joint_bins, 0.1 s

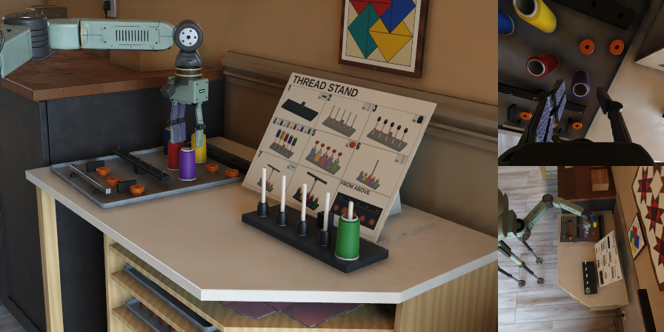R joints -52 95 90 91 85 90 132, 777 59 107, 0 0 -100, 16 -99 0, 54. Torso joints 603. Base. Camera -231 -1182 538, 67 68 -30, 72 -69 2

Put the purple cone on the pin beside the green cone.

127 126 130 130 130 126 127 116 128 128 128 128
